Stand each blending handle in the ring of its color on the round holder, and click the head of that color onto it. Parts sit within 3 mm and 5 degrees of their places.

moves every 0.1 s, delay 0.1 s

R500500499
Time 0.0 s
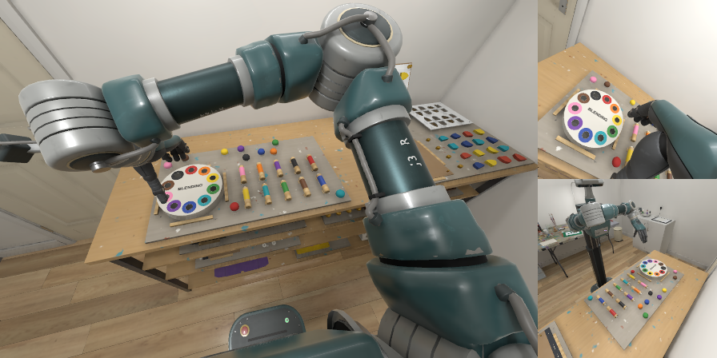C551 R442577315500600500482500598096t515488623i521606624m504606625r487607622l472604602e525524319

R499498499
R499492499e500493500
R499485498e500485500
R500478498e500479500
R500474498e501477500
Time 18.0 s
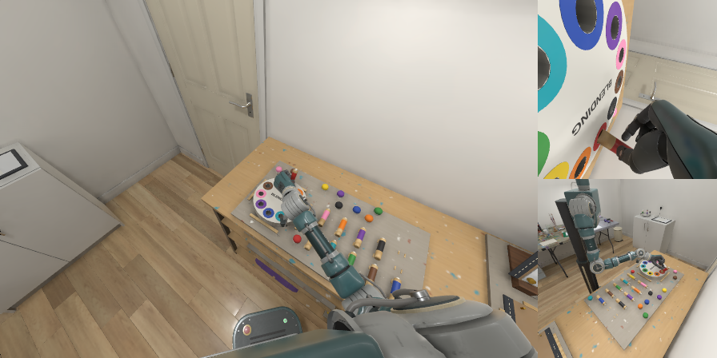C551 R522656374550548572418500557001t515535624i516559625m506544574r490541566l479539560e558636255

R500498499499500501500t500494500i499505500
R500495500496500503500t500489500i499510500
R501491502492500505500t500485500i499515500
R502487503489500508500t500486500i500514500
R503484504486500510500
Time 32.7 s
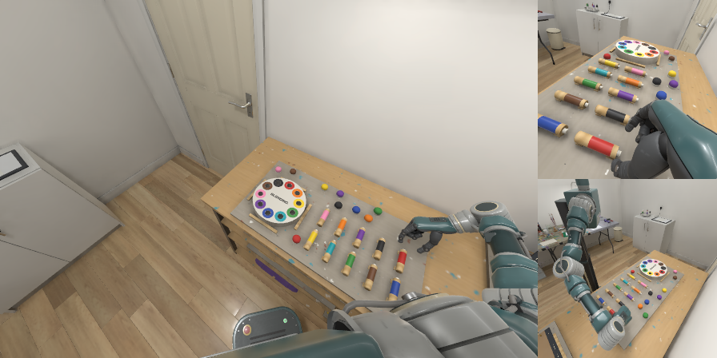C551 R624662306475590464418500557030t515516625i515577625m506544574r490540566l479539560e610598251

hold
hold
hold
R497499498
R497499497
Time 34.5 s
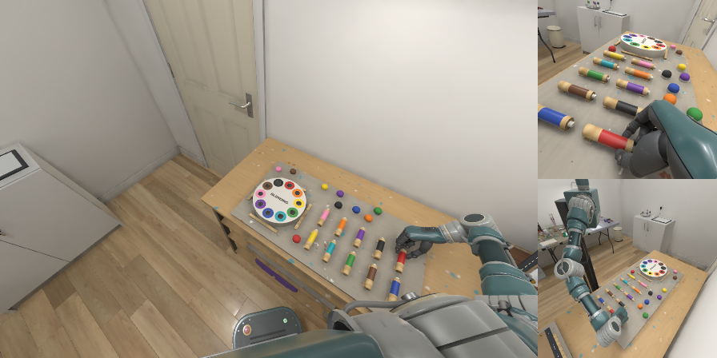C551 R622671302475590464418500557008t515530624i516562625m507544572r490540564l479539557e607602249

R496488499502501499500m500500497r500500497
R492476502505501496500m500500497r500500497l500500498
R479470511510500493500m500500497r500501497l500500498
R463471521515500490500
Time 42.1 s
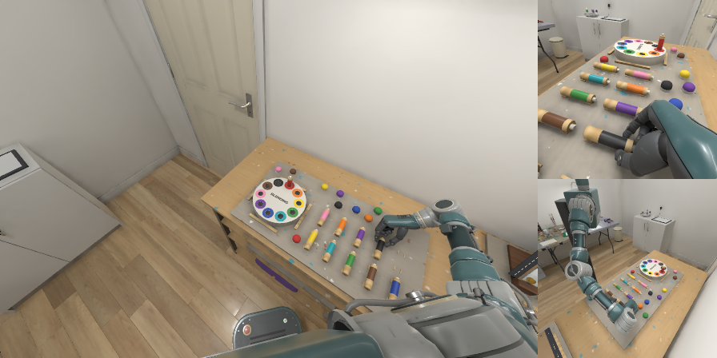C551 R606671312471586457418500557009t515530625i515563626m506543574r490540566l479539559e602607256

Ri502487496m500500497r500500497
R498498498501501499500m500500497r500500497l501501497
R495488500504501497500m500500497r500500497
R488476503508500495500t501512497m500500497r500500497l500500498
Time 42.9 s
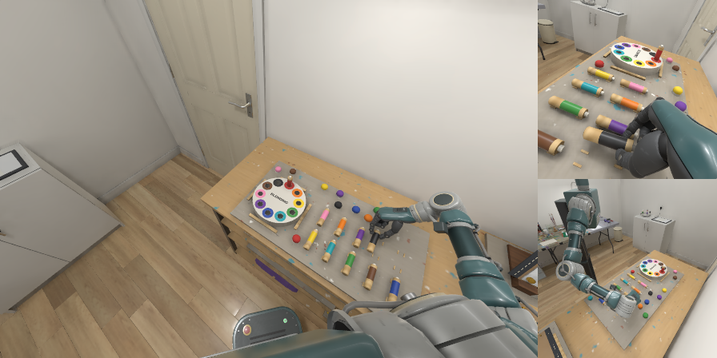C551 R597662319481594472418500558007t515531624i515562625m506544567r490540559l479540553e603608244

R442474536519500487500
R441475535519500488500m500501498r500501499l500501499
R441475535519500488500
R441475535519500488500
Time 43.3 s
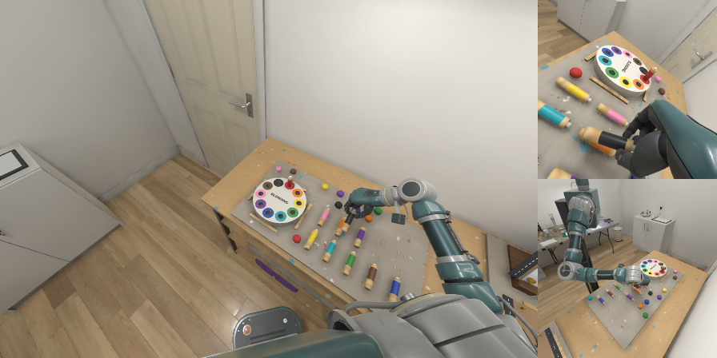C551 R574652334499600498418501557007t515531624i515562625m506544564r490541557l478541552e600612243

R441475536519500487500r499502499
R441476535519500487500e477516533
R441476535520500487500e469519535
R441476535520500487500e463518537
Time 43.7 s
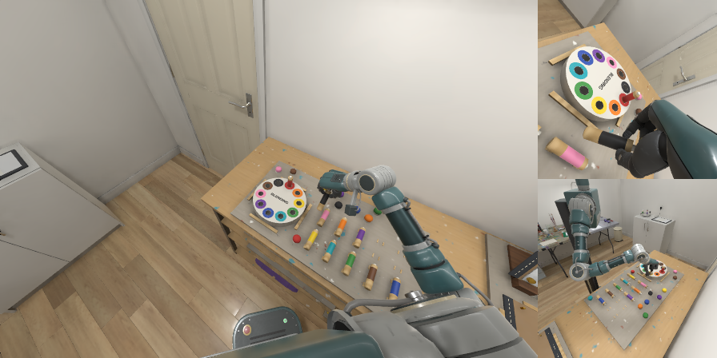C551 R551642349518596523418501558008t515531624i515562625m506545563r490543556l478542551e593617254

R441476535519500487500e459516538
R442478534519499487500e455514537
R442487535521500486500
R444499533522500485500
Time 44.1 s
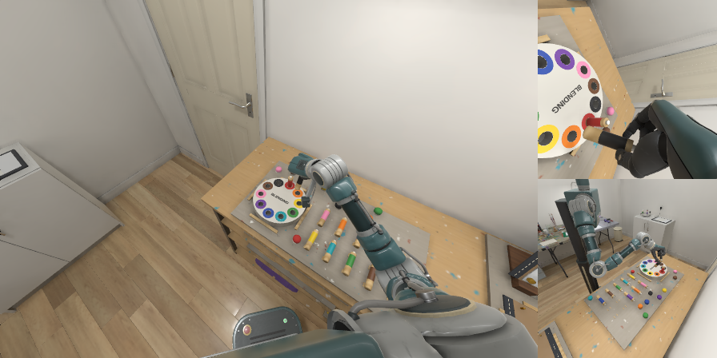C551 R528632365534581547418501557008t515531624i515562625m506545563r490543556l478542551e576624270

R456521525520500486500
R471539515517499489500
R487543505512499492500
R496534500507499495500
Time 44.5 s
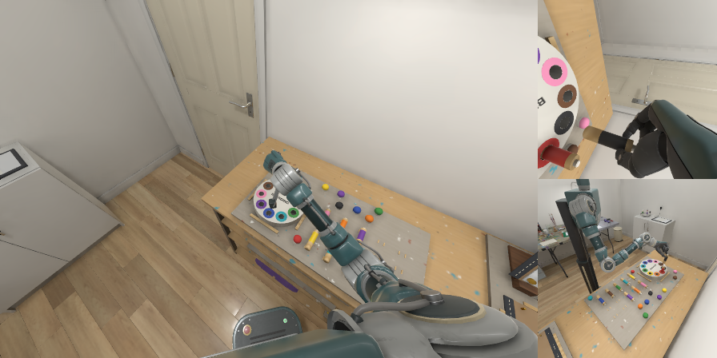C551 R511637377547558566418500558008t515531624i515562625m506545563r490543556l478542551e560630273

R500520498
R501508499501500499500
hold
hold
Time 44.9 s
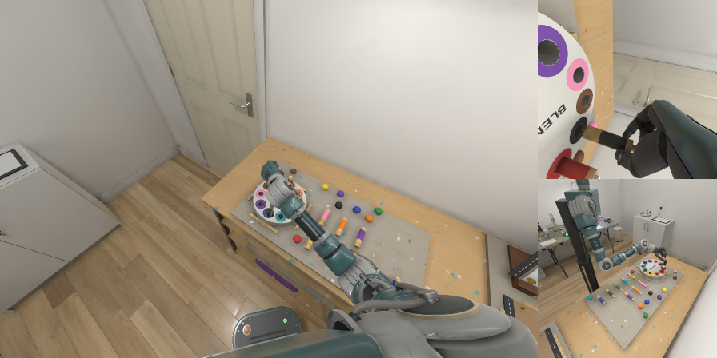C551 R509646378549552570418500557008t515531624i515562625m506545563r490543556l478542551e558632269

hold
hold
R501500499
hold
hold
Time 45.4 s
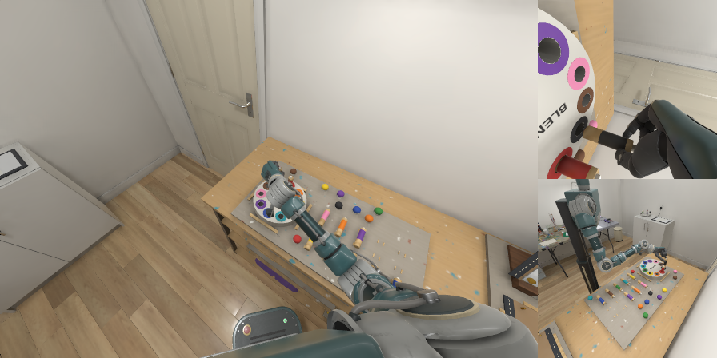C551 R510646378549551570418500557008t515531624i515562625m506545563r490543556l478542551e558632269

R500499499
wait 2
R499501498
R498504497500500501500
R498509497
R499512498
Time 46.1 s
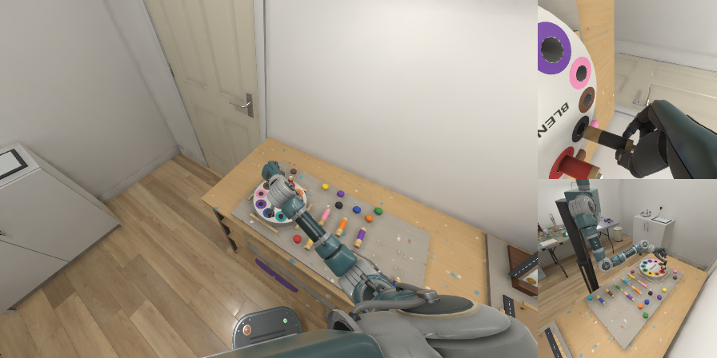C551 R510647377549552570418500557008t515531624i515562625m506545563r490543556l478542551e558632268

R499515499
R499516499
R499514499
R499510499
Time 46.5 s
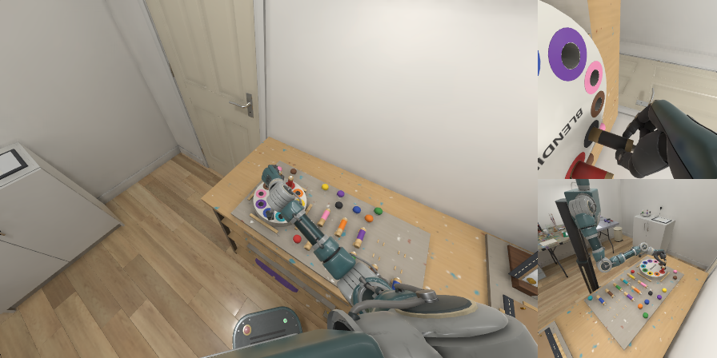C551 R510653377549552570418500557008t515531624i515562625m506545563r490543556l478542551e557633267

R499505499
hold
hold
Rt500510497i501490497
R499500499t500503499i500497499
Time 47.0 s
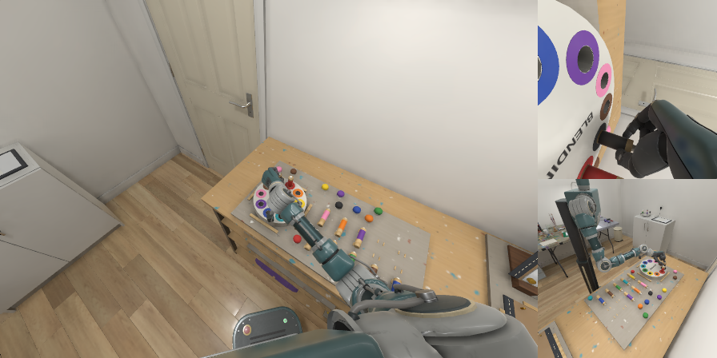C551 R510656377549552570418499557008t515531624i515562625m506545563r490543556l478542551e557633266

Rt500499500i500501500
R499498499499500500500t500499500i500501500
R500487499495500503500t500498500i500502500
R502475499491500506500t500498500i500502500
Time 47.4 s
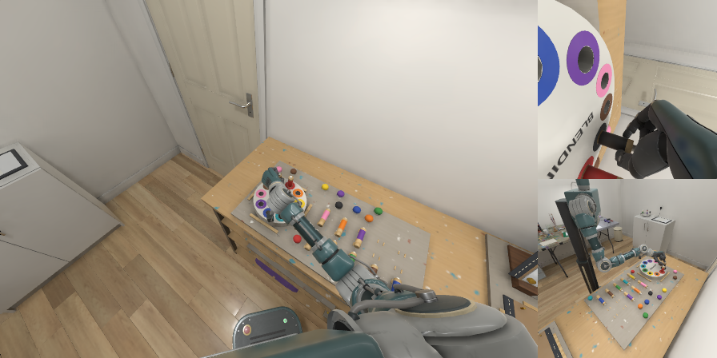C551 R510656377549552570418500557010t515529624i515564625m506545563r490543556l478542551e557633266

R508465497486500510500t500495500i500506500m500500502r500499501l500499501
R514464494481500513500t500489500i500511500m500500504r500499502l500500503
R524471488478500515500t500490500i500510500m500500506r500498506l501498505
R534483482476500516500i500507500m500500506r500499504l500499503
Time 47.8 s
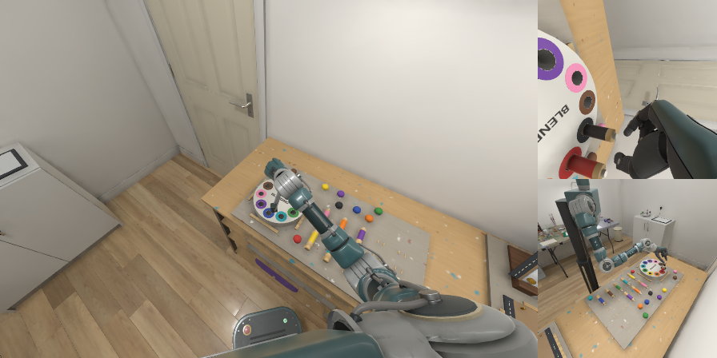C551 R514643376539573556418500557023t515521624i515573625m506545566r490542558l478541553e566627275

R545498476475500517500m500500505r501497504l501498504
R553510473475500517500m500499505r500498504
R557518471475500517500l501499503e539486480
R558520471475500517500r500500502e533487480
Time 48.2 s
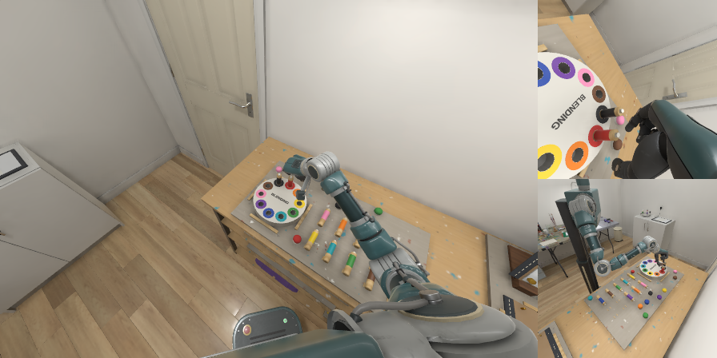C551 R529643367521593531418500557029t515517624i515577625m506544572r490539563l479539557e579622273

R558520470475500517500r500501501e528487482
R558520470476500516500r500501501l500500501e523487487
R557520471476500516500r500501501
R556521471476500516500
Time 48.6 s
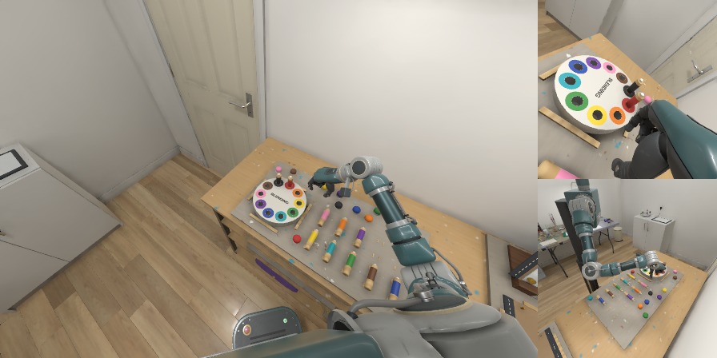C551 R552652354498600497418500557029t515517624i515577625m506544574r490540565l479539559e590617265

R552519473477500515500
R546518476480500513500
R535513481485500510500
R523509486489500507500
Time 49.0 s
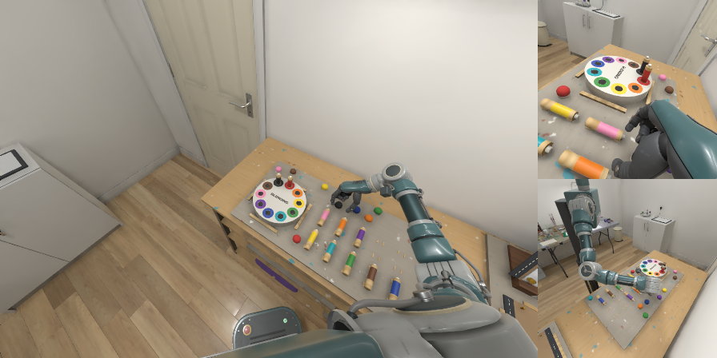C551 R573659342476591467418500557029t515517624i515577625m506544574r490540566l478539560e594612266

R511503492494500503500
hold
hold
R499500499
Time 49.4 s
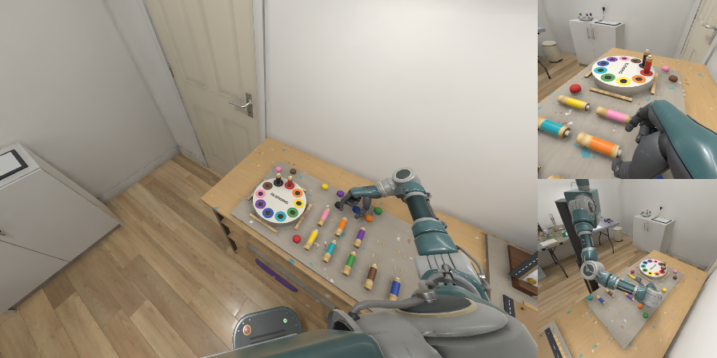C551 R579662338470586458418500557029t515517624i515577625m506544574r490540566l478539560e595610269

hold
R499501498t500502500i500498500
R496508494t500508500i500492500
R493517490t500512500i500488500
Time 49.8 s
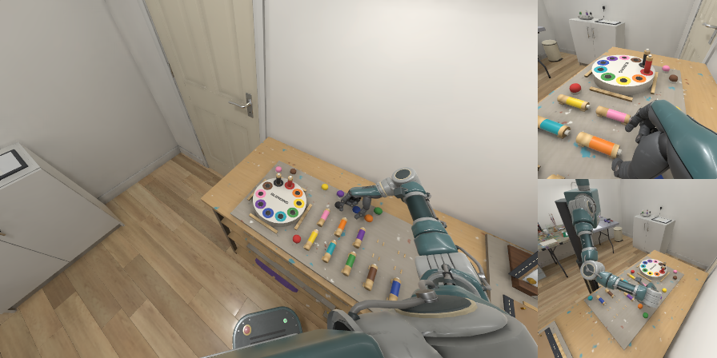C551 R579662338471586458418500557027t515518624i515576625m506544574r490540566l478539560e595610269

R491521488t500511500i500488500
R492520488t500510500i500489500
R494513491t500502500i500495500
R497507495t500502500i500496500
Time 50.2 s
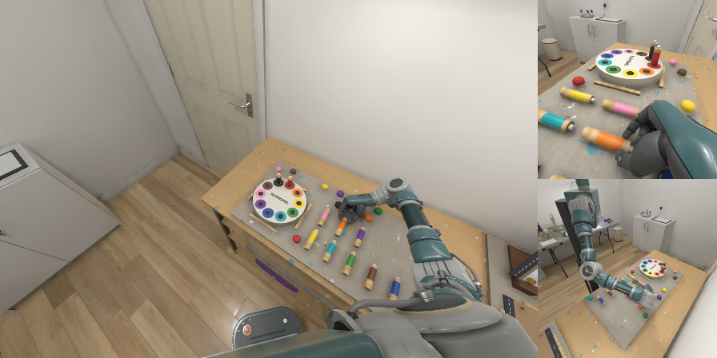C551 R576671334471586458418500557008t515530624i515563626m506544574r490540566l478539560e593614266

Ri501495498
Rt501508498i502489497m500500498r500500498l501501498
Rt501510497i502488496m500500497r500500497
R499498498t501506498i501493498m500500497r500500497l501500497
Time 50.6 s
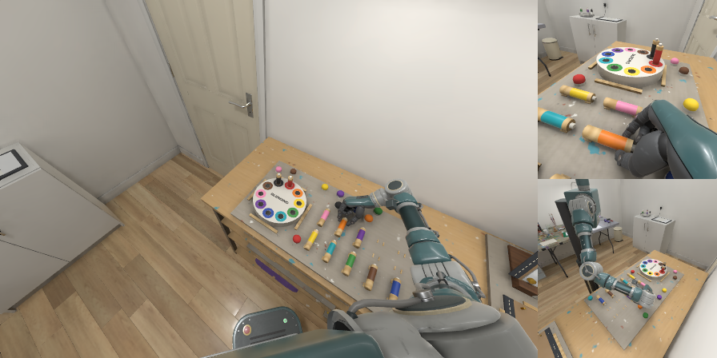C551 R576672333471586458418500557008t515530624i516562626m506544573r490540565l479539559e593614265

R499490498504501497500m500500497r500500497l500500497
R498480498509501494500m500500497r500500497
R495470498515500489500m500500497r500500497l500500498
R491465499519500486500m500500497r500501498l500501498
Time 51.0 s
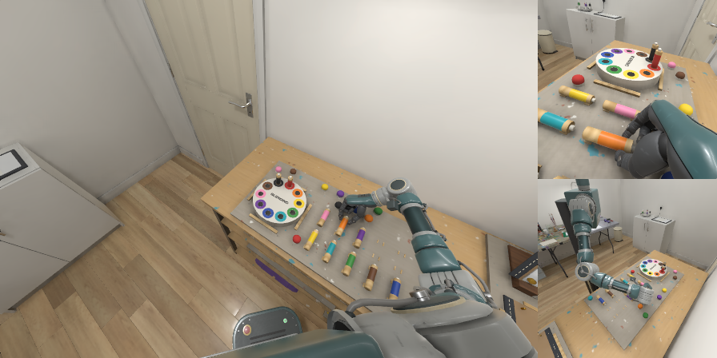C551 R576667333476590465418500558009t515529624i516562625m507544569r490540561l479540555e595614261

R482466505522500485500
R473471511524500484500m500500498r500501499l500501498
R464478517524499484500
R460484519524499484500t501507498r499501499
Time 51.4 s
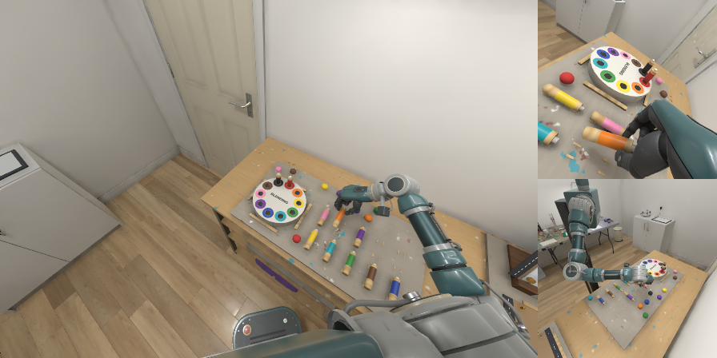C551 R569655338498600496418501558009t515529624i516562625m507544566r490541559l478541553e599612249

R458487521524500484500t501509498i501492498m500501498r499501498e484515498
R458487521525500484500t501510497i501491497l500501499e479519501
R458487522525500483500t501512497i501489497m500501498r500501498e474522503
R458487521525500483500t501513497i502488496l500501499e469524505
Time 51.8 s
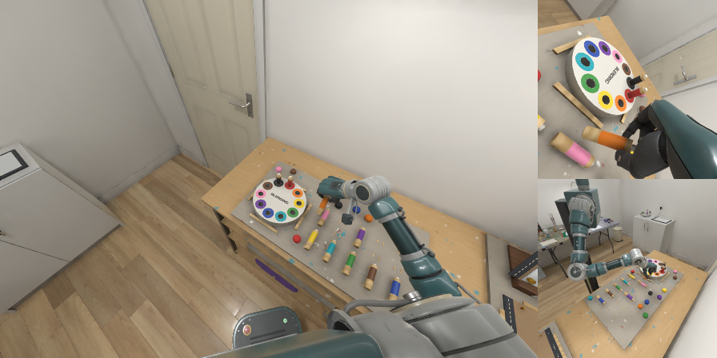C551 R553649348521593529418500557009t515530624i515561625m507545564r490542557l478541552e594618248

R458488522525500483500t501511497i502489497m500500499e464525505
R460489522525500483500t501512497i502487496e460525504
R464491520523500484500t501514496i502486495e460522501
R469495516520500486500
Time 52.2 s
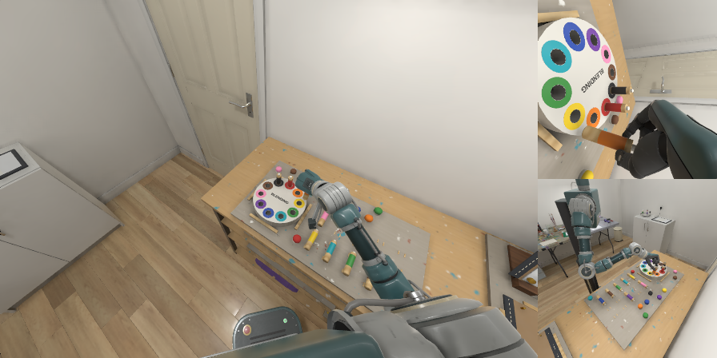C551 R537644359540571558418500557009t515530624i515561625m507545563r490543556l478542551e579628250

R480504510516500489500
R490513504511500492500
R497512500
R499504499502500499500t501510497i501491497
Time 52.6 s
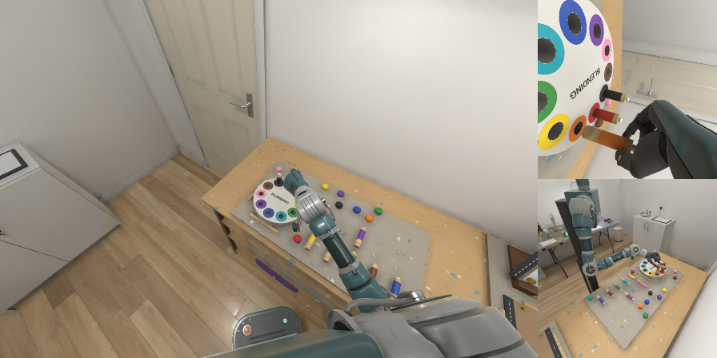C551 R531646363549552570418500557008t515530624i515561625m507545563r490543556l478542551e567634248

R500500499t501506499i501495499
Rm500500501
Rr500500501l501499501
R499502499i501493498
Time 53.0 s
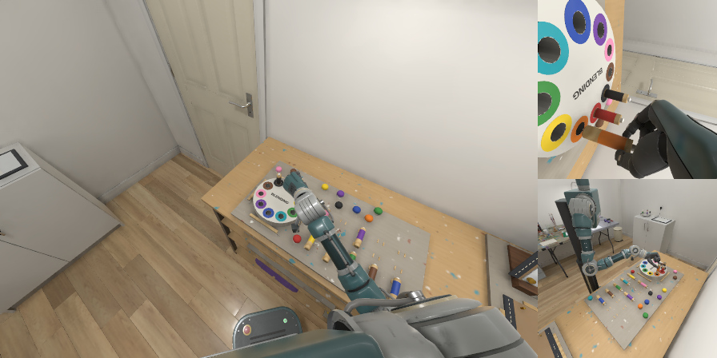C551 R531646363549552570418500557009t515530624i516562626m507545564r490543556l478542551e566634247

R499504499499500501500
R499508499
R500511499
R499515499t500506498m500499501
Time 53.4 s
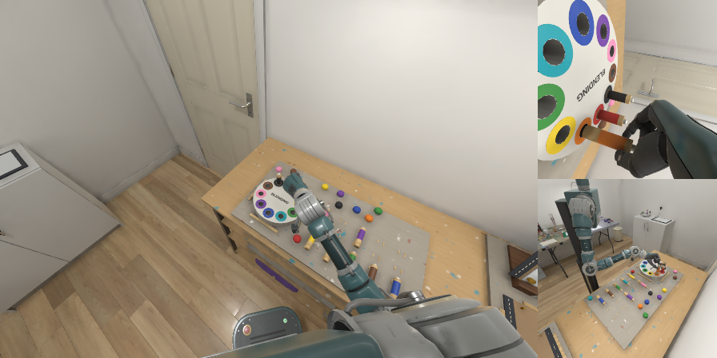C551 R531649364549553570418500557009t515529624i516562626m507545564r490543557l479541552e566634247

R499516499
R499513499
R499509499
R499505499
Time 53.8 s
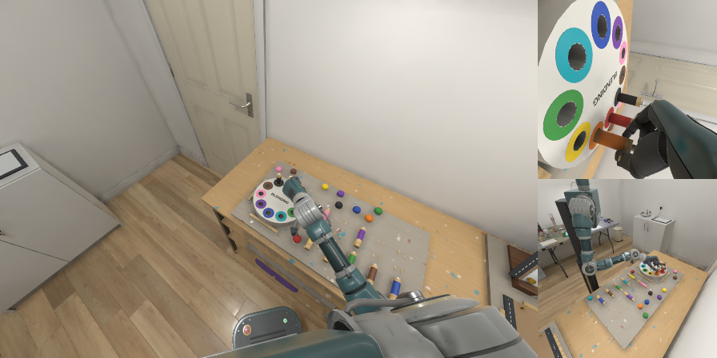C551 R531655364549553570418500557009t515529624i516562625m507544565r490543557l479541552e565635245

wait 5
R499499499
hold
hold
Rt500503499i500497499
R499500499t499500500i500499500
Rt500499500i500501500
R499498499t500498500i500502500
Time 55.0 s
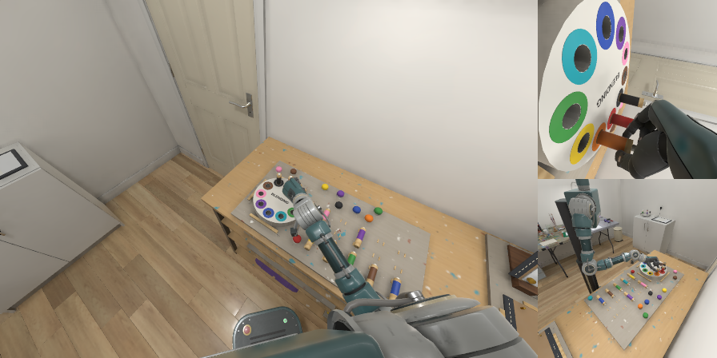C551 R530656364549553570418500557010t515529624i515562626m507544565r490543557l479541552e564635245

R500488499496500502500t501498500i500502500
R503476498492500505500t500497500i500503500
R511469495487500509500t500492500i500509500m500499503r500500502l500499502
R519471490482500513500t500489500i500512500m500498504l500499504
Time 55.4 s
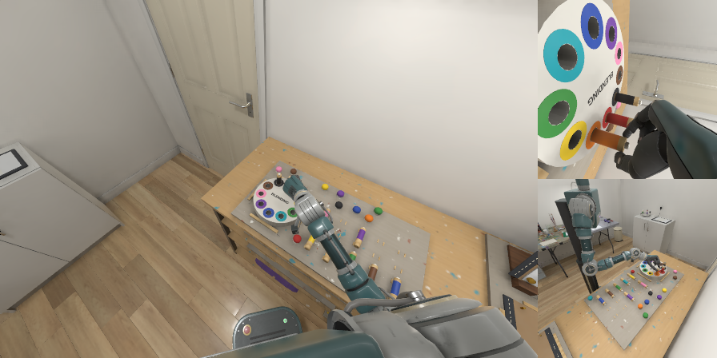C551 R531651363547558567418500558014t515526624i515565626m507544565r490543557l479541552e567634248

R532481483479499515500t500492500m499500506r500497504l500499503
R544494476477499515500m499501506r500499503e548472499
R552506471477500515500l500500502
R555511468477500516500m500500503r500500502
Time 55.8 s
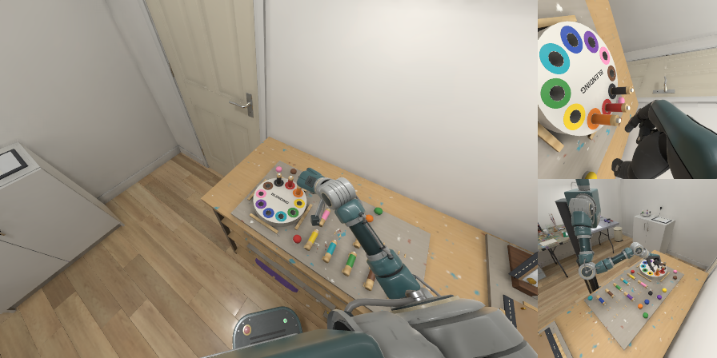C551 R543645357533582548418500557029t515516624i515577626m506543571r490541561l478540556e584625252

R554513465477500516500r500500502e537470479
R551513462477500516500r500500502l501500502e527475479
R546514457477500515500r500500502e519481478
R542513454478500515500r500500502
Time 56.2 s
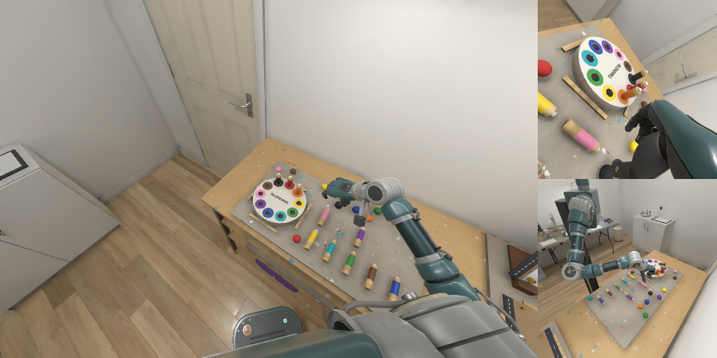C551 R564650342512597519418500557029t515516624i515577626m506543574r490541564l478540558e599613244

R538513450479501514500l500499501
R534514447479500514500r500499501
R531515444479500514500
R529514444480500513500
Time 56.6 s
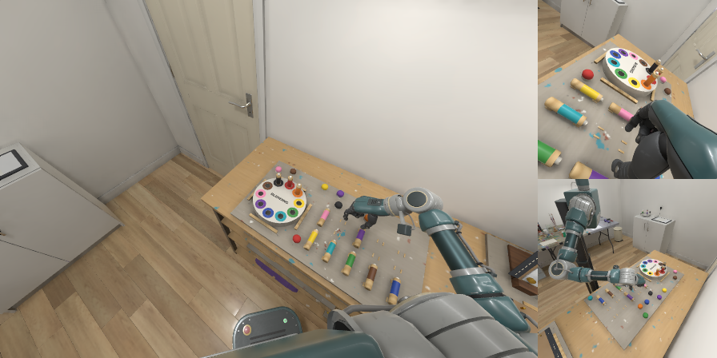C551 R579655322492599489418500557029t515516624i515577626m506543574r490541566l478539559e604607234

R526513448481500512500
R523512454484500510500
R517510465487500508500
R511507475491500505500
